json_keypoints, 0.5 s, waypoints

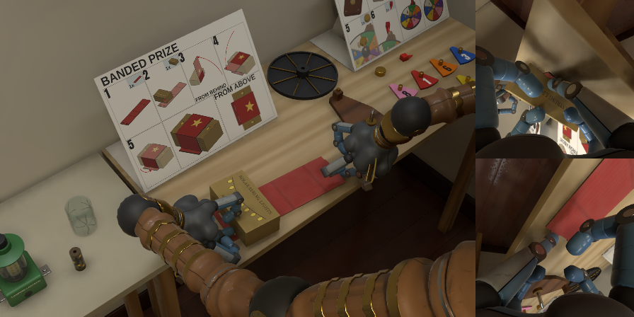R 589 -253 23, 44 1 -90, 85 -33 41, 19, tips 0 -4 181, 34 0 132, 0 35 132, -34 0 132. L 690 64 13, -20 -65 -73, 22 70 -68, 11, tips 0 -3 176, 34 0 132, 0 -35 132, -34 0 132. Camera 136 650 1157, 44 -50 -74, -76 -65 -2
{"right": {"points": [535.6, -254.4, 130.1, 572.4, -246.1, 14.4, 605.6, -259.2, 30.7], "thumb": [0.0, -4.3, 181.3], "index": [34.4, 0.1, 132.2], "middle": [0.0, 34.6, 132.1], "ring": [-34.5, -0.2, 132.3]}, "left": {"points": [714.1, 142.1, 100.5, 693.5, 74.6, 2.2, 686.7, 52.7, 23.7], "thumb": [0.0, -3.5, 176.3], "index": [34.1, -0.2, 132.2], "middle": [0.2, -34.5, 132.4], "ring": [-34.3, -0.1, 131.9]}}

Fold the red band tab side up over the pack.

{"right": {"points": [525.5, -289.0, 150.3, 574.7, -233.9, 53.5, 608.0, -254.5, 67.7], "thumb": [0.0, -6.5, 182.2], "index": [33.9, 0.2, 132.0], "middle": [0.0, 34.0, 132.3], "ring": [-34.9, -0.5, 132.2]}, "left": {"points": [712.5, 141.0, 95.9, 694.2, 81.8, -10.3, 682.6, 44.4, 26.0], "thumb": [0.0, 17.5, 186.4], "index": [34.2, -0.2, 132.1], "middle": [0.2, -34.6, 133.1], "ring": [-34.4, -0.1, 131.8]}}
